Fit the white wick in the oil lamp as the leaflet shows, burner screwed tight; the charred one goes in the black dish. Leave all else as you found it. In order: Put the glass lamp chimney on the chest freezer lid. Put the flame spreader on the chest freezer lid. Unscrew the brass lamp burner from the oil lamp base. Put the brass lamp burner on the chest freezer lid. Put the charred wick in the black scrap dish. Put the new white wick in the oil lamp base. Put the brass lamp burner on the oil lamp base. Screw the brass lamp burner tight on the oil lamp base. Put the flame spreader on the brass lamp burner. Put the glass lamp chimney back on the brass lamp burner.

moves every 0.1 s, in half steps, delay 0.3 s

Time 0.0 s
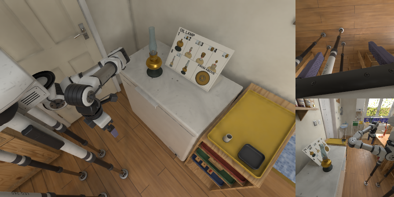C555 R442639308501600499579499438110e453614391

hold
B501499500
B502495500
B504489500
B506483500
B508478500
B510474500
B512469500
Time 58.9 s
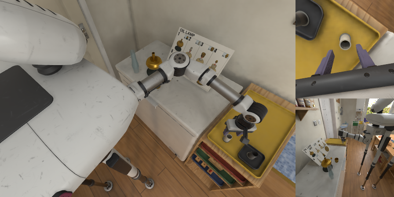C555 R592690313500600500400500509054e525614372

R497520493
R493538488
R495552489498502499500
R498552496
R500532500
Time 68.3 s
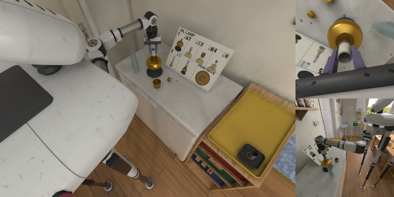C555 R497661456501600500400501509030e422608405

R500510500
R500510500
R500512500
R500512500
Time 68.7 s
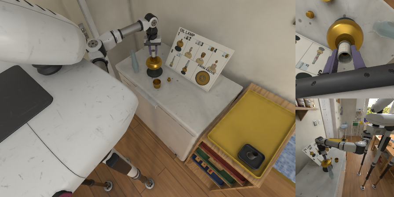C555 R497664456501600500400501509030e422609405

R500512500499500502500
R500510500
R500510500
R500510500
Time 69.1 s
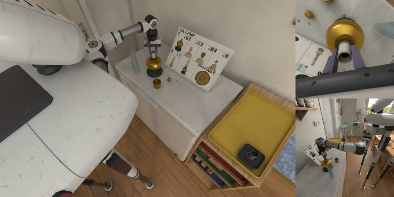C555 R497666456501600500400501509030e421610405

R500508500
R500504500
hold
hold
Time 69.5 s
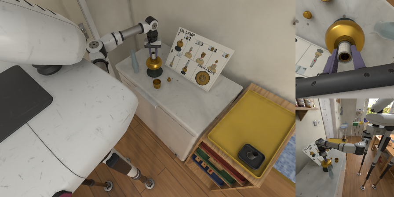C555 R497668456500600499400500509030e422611405

R500500500500500500524
hold
hold
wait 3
R500496500500496500500
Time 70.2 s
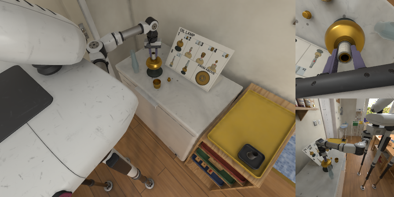C555 R497669456500600499400500509030e422612405

R500482500500484500500
R499462497500470500500
R503438485500462500500
R505426467500460500524
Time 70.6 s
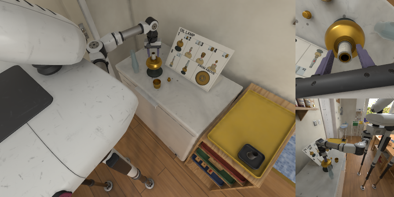C555 R497669456500600499400500508054e422612405

R508444436500460500500
R509476406500460500500
R511506392500460500500
R511522392500460500500
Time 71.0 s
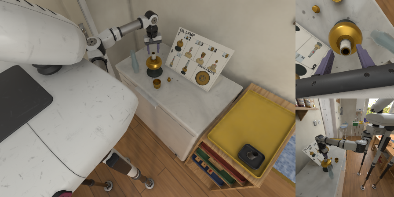C555 R497657453500600500401500484054e421605404

R511546402497460501500
R510568416497460501500e483514496
R507590438498460499500e486528503
R505604456500460500500e495534508
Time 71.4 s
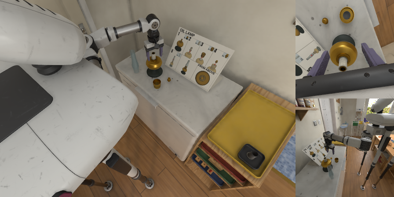C555 R499656432500600501410501456078e414599399

R503608473500460500500
R501602484500464500500
R499580494500478500500
R498556499500492500500
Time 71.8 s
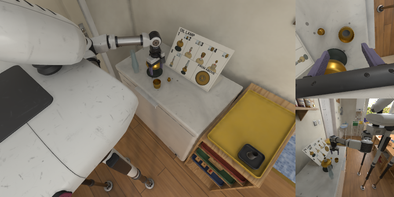C555 R500673418500600500426500432078e412604399

R499528502
hold
R500500500
hold
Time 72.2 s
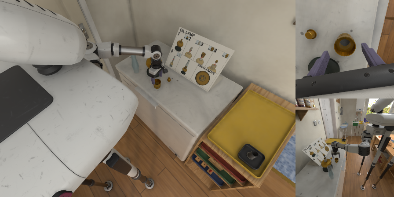C555 R500690416500600500439500421078e413610401

R500502500
R500518500
R499536502
R497546501
R498544499
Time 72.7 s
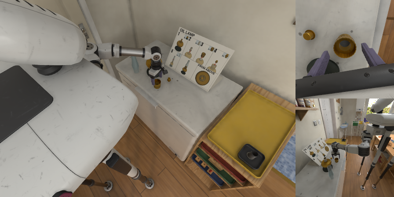C555 R500691416501600500439500421078e413611401

R500528500
hold
hold
R498500499500500500469
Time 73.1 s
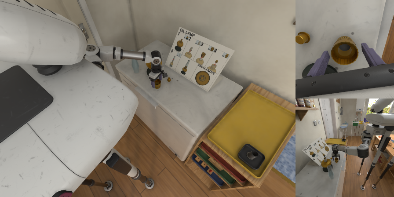C555 R500700416501600499439500421078e414615403

hold
R500500500
hold
hold
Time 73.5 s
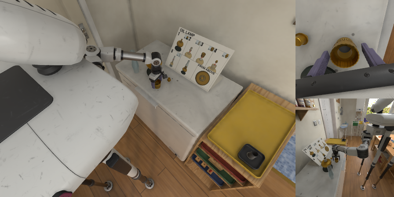C555 R500701416501600500439500421078e414616403

hold
hold
hold
R500472500
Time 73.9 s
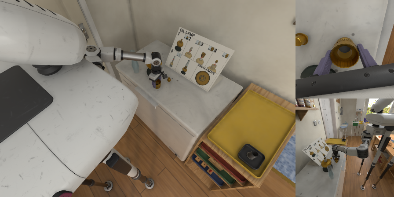C555 R500701416501600500439500421059e414616403

R500446500
R500430500
R501436498
R501460498
hold
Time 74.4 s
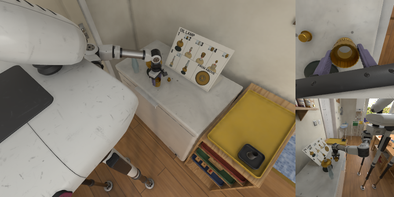C555 R500694416501600500439500421059e413613402

R502498501
hold
hold
hold
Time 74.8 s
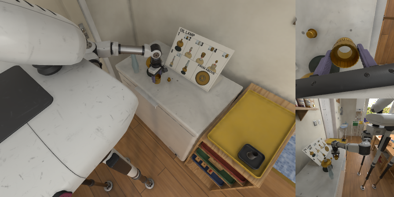C555 R500687416500600500439500421059e413608401

R500480500500492500500
R499456502500484500500e494484494
R499424504500480500500
R500402512500480500500
R499388523500482500500
